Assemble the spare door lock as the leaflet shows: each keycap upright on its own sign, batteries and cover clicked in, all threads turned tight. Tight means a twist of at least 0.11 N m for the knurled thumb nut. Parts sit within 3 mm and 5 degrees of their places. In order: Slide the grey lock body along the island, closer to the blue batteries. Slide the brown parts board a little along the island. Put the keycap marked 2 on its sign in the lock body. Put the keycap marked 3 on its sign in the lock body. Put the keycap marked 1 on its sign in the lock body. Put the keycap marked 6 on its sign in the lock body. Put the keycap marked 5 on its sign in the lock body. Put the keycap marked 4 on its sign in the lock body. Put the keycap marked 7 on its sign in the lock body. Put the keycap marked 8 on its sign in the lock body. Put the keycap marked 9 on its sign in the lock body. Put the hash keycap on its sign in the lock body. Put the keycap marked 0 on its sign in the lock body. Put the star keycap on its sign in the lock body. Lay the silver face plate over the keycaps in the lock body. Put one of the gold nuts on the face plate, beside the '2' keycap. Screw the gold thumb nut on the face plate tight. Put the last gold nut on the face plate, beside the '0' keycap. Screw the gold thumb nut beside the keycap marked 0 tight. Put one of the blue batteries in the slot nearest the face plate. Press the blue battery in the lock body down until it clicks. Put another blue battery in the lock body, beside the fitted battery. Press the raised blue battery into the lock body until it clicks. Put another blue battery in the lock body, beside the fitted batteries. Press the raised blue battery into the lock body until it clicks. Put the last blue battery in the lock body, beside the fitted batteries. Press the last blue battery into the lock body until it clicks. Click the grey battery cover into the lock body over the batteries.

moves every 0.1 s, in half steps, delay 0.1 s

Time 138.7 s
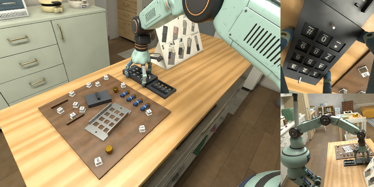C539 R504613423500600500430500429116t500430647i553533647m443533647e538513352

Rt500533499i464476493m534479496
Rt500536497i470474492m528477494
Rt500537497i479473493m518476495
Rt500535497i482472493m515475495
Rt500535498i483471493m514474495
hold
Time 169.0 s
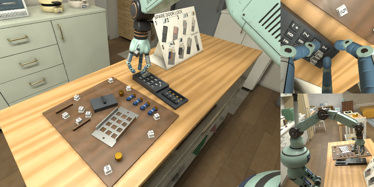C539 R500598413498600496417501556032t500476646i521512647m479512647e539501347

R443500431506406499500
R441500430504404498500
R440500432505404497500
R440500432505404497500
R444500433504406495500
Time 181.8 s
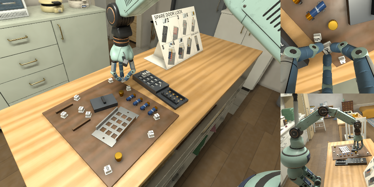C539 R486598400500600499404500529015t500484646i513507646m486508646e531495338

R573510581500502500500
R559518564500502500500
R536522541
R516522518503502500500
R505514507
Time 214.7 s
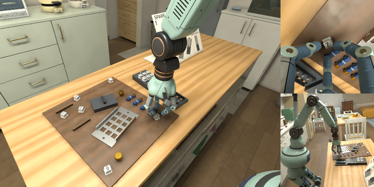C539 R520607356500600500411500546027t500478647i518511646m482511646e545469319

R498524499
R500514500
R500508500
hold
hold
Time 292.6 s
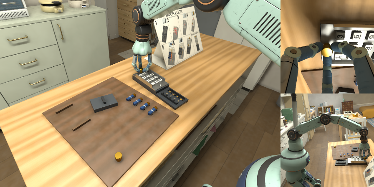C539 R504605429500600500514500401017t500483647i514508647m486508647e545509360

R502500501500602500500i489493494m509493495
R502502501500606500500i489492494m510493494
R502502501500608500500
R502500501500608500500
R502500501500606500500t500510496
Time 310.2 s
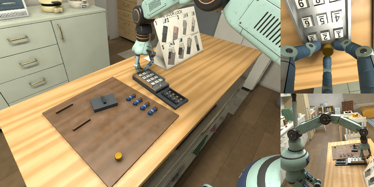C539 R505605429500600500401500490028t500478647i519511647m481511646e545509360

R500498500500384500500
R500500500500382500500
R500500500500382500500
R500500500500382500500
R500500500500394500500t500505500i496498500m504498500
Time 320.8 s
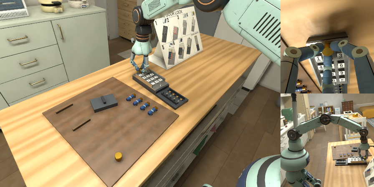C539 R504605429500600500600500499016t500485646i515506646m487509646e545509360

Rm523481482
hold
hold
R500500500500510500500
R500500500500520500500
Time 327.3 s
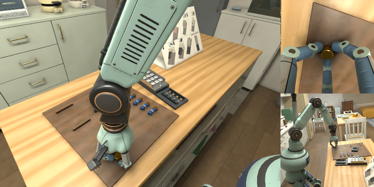C539 R487613314500600500442500582019t500482646i515509647m485509647e530475307

Rt500502499i498498499m504498498
Rt500506497i493496496m509494495
Rt500511495i489494493m514492493
Rt500508497i491496495m510494495
Rm507496497
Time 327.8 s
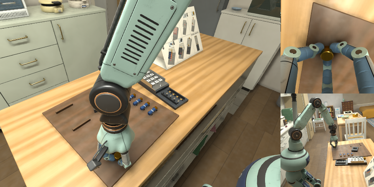C539 R487613314500600500442500582012t500485645i512507645m489507645e530475307

hold
hold
R500484500m508495496
R502466501
R505444509500494500500
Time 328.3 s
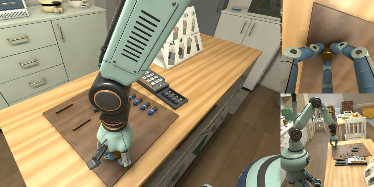C539 R486611314499600500442499582012t500485645i512507645m488507646e531474307

R512430523498482499500
R526444556500460497500t500506497i492495496m508494495
R539470587501438498500t500507496i491494495m510494494
R548488608500422500500t500508496i490494494m511493494
R552498616501416498500
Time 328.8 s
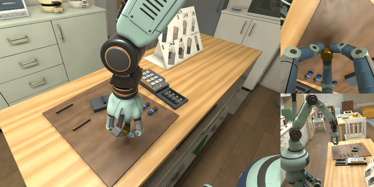C539 R493598328499600500417500555012t500485645i512506645m489507645e542466310

R555500621501412498500m510493494
R555500621501412498500
R557500623501412498500
R557502620501412498500
R555502618503412500500
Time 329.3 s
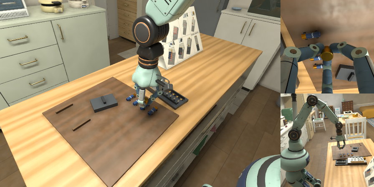C539 R508598361500600499403499476011t500485645i512506645m489506645e549467323

R555500621503412500500
R557500623504412498500
R553504617503414497500
R544516597501428498500
R534528575503446500500
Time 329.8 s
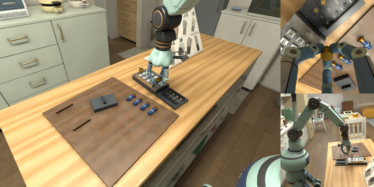C539 R523598393500600499451499413011t500485645i512506645m489506645e554474338

R520530542503468500500
R506526515501488498500
R500516503
hold
R500502500502500501500
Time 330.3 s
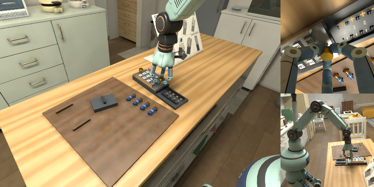C539 R527604401500600500470500405011t500485645i512506645m489506645e555481346

hold
hold
hold
R502502501498500499500
R502504501496500499500
R502506501
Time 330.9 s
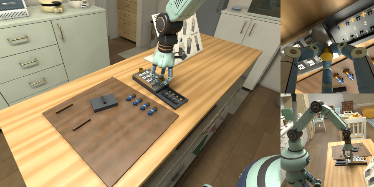C539 R527605402500600500470500405011t500485645i512506645m489506645e555481346

R502508501
R500510500
R500510500
R500508500
R500506500
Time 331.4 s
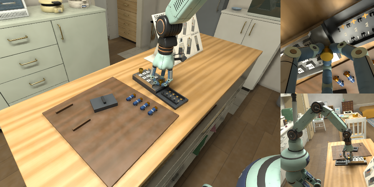C539 R527607402500600499470499405011t500485645i512506645m489506645e554483348

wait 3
Rt500505498i495497498m505497498
Rt500501500i499500500m501500500
Rt500498500i502501500m498501500
Rt500496500i503502500m496502500
Ri503502499
Rt500497500
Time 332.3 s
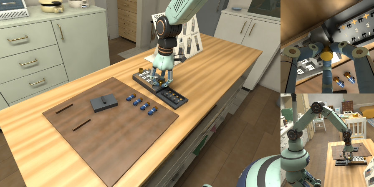C539 R527608402500600499470499405016t500483646i514507645m487507646e554483348

Rt500499500i502501500m497502500
Rt500499500i502502501m497502500
Rt500498501i503502502m497502501
hold
R500498500
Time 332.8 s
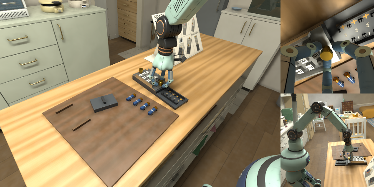C539 R527608402500600499470499405025t500479646i518510646m482510646e554483348

R500496500
R503490500t500499500
R503486500503498500500
R502488501503480500500
R500494500500450500500
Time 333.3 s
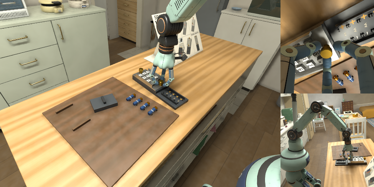C539 R528605402500600500473500404027t500478646i518510647m481510647e555481347

R500500500500438500500m499501500
R500500500500442500500
R500500500500462500500t500504500i495498500m504498500
R500500500500484500500
R500500500500496500500t500504500i495497500
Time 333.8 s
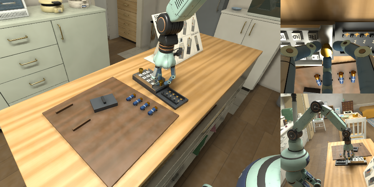C539 R528605402500600500517500401024t500480646i517510647m482510647e555481346

Rt500505500i495497500m505497500
Rt500501500i499499500m501499500
Rt500503498i495497497m505497497
Rt500506496i491494494m509495494
Rt500509495i489493493m511493493
R500500500t500508496m511494494
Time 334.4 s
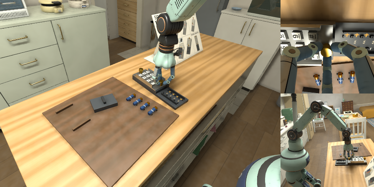C539 R528605402500600500518500402018t500482646i513508647m485508646e555481346

Rt500508497m510494495
Ri490494495
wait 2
R500500500500526500500
R500500500500554500500
R500500500500578500500
R500500503500596500500
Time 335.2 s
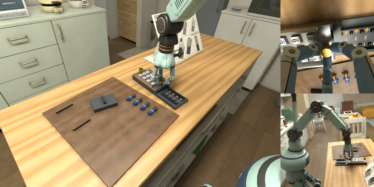C539 R527605402500600500491500400017t500482646i513508646m486508646e555481346

R500500503500606500500
R500500503500606500500
R502500501500608500500
R502500501500608500500
R502500501500608500500
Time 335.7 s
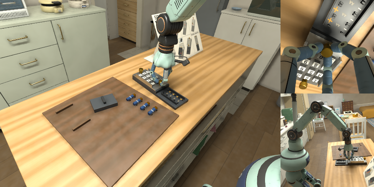C539 R527605402500600500416500446017t500483646i513508646m486509646e555481347

R502500501500608500500
R502502501501606498500
R502502501501608498500
R502500501502608501500i489493494m509492495
R503500500502608501500
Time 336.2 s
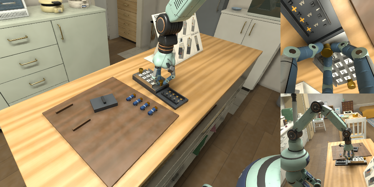C539 R527605402501600500410501544017t500483646i513508647m486509646e554481347

R503502500500608500500
R503502500500606500500
R503500500500606500500
R503502500500608500500
R503502500500608500500
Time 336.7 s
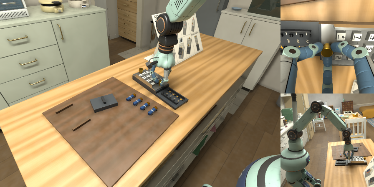C539 R527605402500600500491500600017t500483646i514508647m486509646e555481347

R503500500500606500500
R501502498500608500500
R501502498500606500500
R501502498500608500500i488495494m508492495
R501502498500608500500
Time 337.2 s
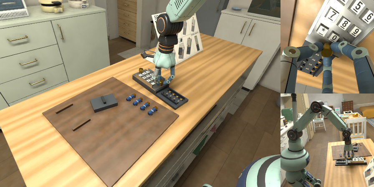C539 R527605402500600500580500559017t500483646i514507646m486509646e555481347

R500502500500606500500
R500502500500608500500
R500502500500606500500
R498502499501602498500t500506498i492496496m507494497
R498502499501588498500t500502499i497498499m502498499
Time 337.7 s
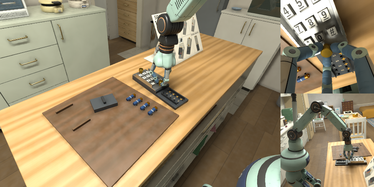C539 R528606402500600500592500462017t500483646i513508646m485508646e555481347

R500500500500558500500t500499500i501500500m499501500
R500502500500506500500t500497500i503501500m497501500
R499502502500458500500t500497500i503502500m497501500
R499500502500418500500t500497500
R500500500500394500500m499501500
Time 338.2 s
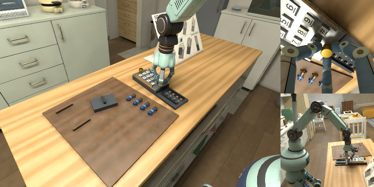C539 R528606402500600500578500437022t500480646i515509646m483509646e555481347

R500500500500382500500
R500500500500384500500i502501500
R500500500500384500500m499501500
R500500500500384500500i502501500
R500500500498384499500
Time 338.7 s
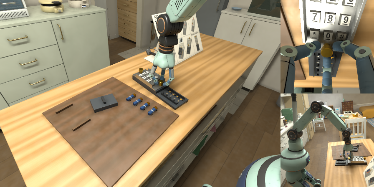C539 R527606402500600500592500538026t500478646i518511647m482510646e555481347

R500500500498384499500
R500500500500382500500
R500500500500382500500i501499500
R500500500498382499500
R500500500498382499500
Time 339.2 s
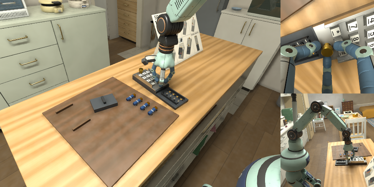C539 R528605402500600501507499600028t500478646i518511646m481511647e555481347

R500500500500382500500
R500500500500382500500
R500500500498386499500
R500500500498384499500
R500500500500384500500
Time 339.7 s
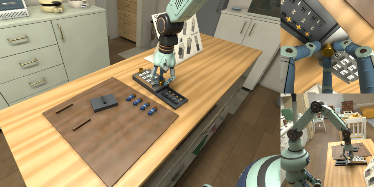C539 R528605402500600500413500549028t500478646i519511646m481511647e555481347

R500500500500382500500
R500500500498382499500
R500500500498382499500
R500500500500382500500
R500498500500382500500
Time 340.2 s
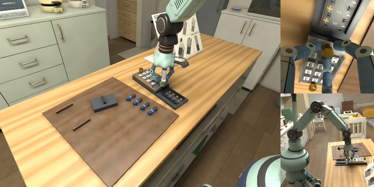C539 R528606402501600500417500444028t500478646i519511646m481511646e555481347

R500498500500384500500
R500500500500388500500t500504500i496498500m504498500
R500500500500406500500
R500500500500430500500t500504500i496498500m504498500
R500500500500462500500t500504500i496498500m502499500
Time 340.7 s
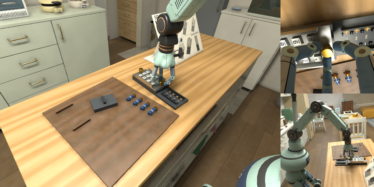C539 R528605402500600500508500400023t500481646i517510647m483510647e555481347

R500500500500488500500t500504500i496498500m500500499
Rt500501500i499499499m502499499
Rt500503498i495497497m507497497
R500500500500506500500t500505497i492495496m510495496
R500500500500526500500i493495496
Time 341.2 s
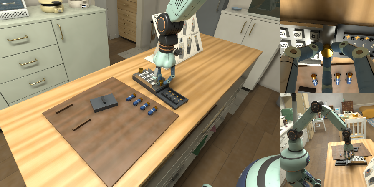C539 R527605402500600500525500403019t500483647i514509647m484509647e555481347

R500500500500550500500i493496496
R500500500500578500500t500505498i492496496
R500500500500598500500t500506497i491496496m508494496
R500500500500608500500t500507497i490496495m509494495
R500500500500608500500i489495495m510493495
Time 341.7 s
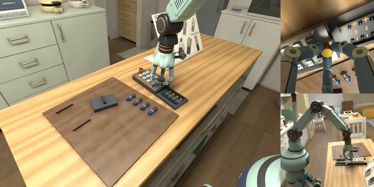C539 R527605402500600500468500405017t500484646i514508646m485509646e555481347

R500500500500610500500t500507497
R500500500500610500500
R500500500500608500500
R500500500500610500500
R500500500500608500500
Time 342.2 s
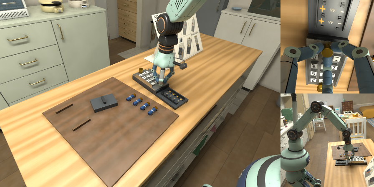C539 R527605402500600500402500480017t500484646i514508646m485509646e555481347

R500500500500608500500
R500500500500608500500
R502500501500608500500
R502500501500608500500i488496495m510493495
R502500501500610500500
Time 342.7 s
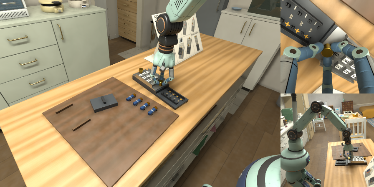C539 R527605402500600500432500574017t500484646i514508646m486509646e555481347

R500500500500610500500
R503500500500608500500
R503500500501608498500
R503500500501610498500
R501500498502608501500
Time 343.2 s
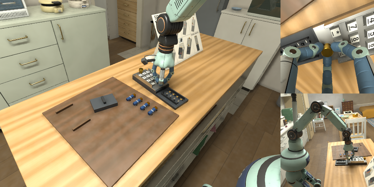C539 R527605402500600500530500596017t500484646i515508646m486508646e555481347

R501500498502608501500i487496494m509493495
R503500500500608500500
R501502498500608500500
R501500498500610500500
R501500498500608500500
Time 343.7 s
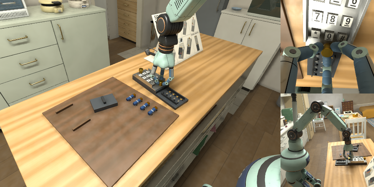C539 R527606402500600500597500523017t500483646i514508646m485508646e555481347

R501502498500610500500
R501500498500606500500t500506498i491498496m507495497
R501500498500588500500t500502499i497499499m502498499
R500502500500560500500t500499500i501501500m499501500
R500502500500510500500t500497500i503502500m498502500
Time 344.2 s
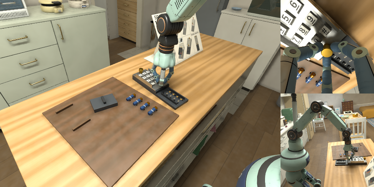C539 R527605402500600500574500433018t500483646i514508646m485508647e555481347

R500500500500458500500t500496500i503502500m497502500
R500500500500416500500
R498500499500392500500i503502500
R498500499500384500500i502501500
R500500500500384500500
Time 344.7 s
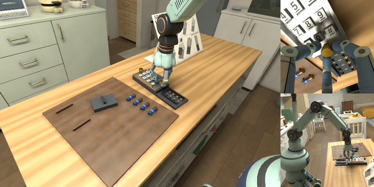C539 R527606402500600500596500472026t500479646i518510647m482510647e555481347

R502500501500384500500
R502500501500384500500i500501500m500501500
R500500500500382500500
R500500500498384499500
R500500500498384499500i501500500
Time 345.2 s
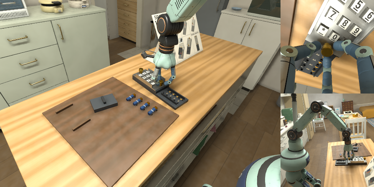C539 R528606402500600500567500574027t500478646i518511646m481511647e555481347

R500500500500384500500m499500500
R500500500500382500500
R500500500500384500500
R500500500500384500500
R500500500498382499500
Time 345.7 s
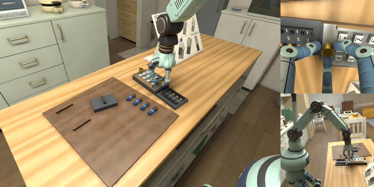C539 R528606402500600500463500593028t500478646i519511646m481511647e555481347

R500500500498384499500
R500500500500384500500
R500498500500384500500
R500500500500384500500
R498500499500384500500
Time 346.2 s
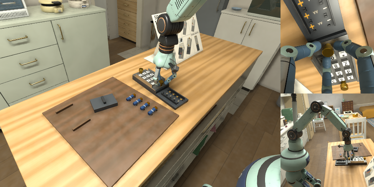C539 R528605402500600500400500507028t500478646i519511646m480511647e555481347

R500500500500384500500
R500500500500382500500
R500500500498382499500
R500500500500382500500
R500500500500388500500t500505500i496498500m505498500
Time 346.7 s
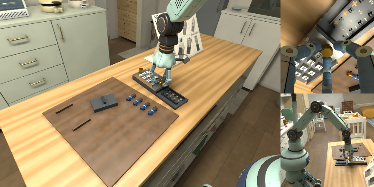C539 R528605402500600500450500413028t500478646i519511646m480511647e555481347

R500500500500408500500
R500500500500432500500t500505500i496498500m505497500
R500500500500462500500t500499500i496498500m505497500
R500500500500486500500t500499500i496498500m501500500
Ri496498500
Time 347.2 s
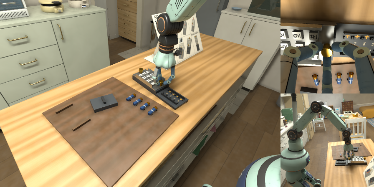C539 R527605402500600500523500403020t500482647i515509647m484509647e555481347

R500500500t500505498i497498498m506497497
R500500500500506500500t500507498i494497497m509495496
R500500500500526500500t500506498i495497497m508496496
R500500500500552500500t500506498i494497496m508495496
R500500500500578500500i492496496m509494496
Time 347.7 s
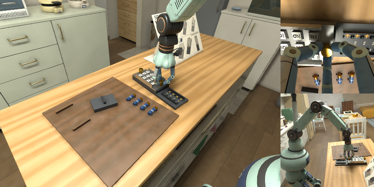C539 R527605402500600500516500401018t500483647i514508647m485509647e555481347

R500500500500598500500t500507497m509494495
R502500501500606500500i490496496m510493495
R502498501501610498500t500508497i489495495m511493494
R500498500501608498500t500508496i489494494m512492493
R500500500500610500500
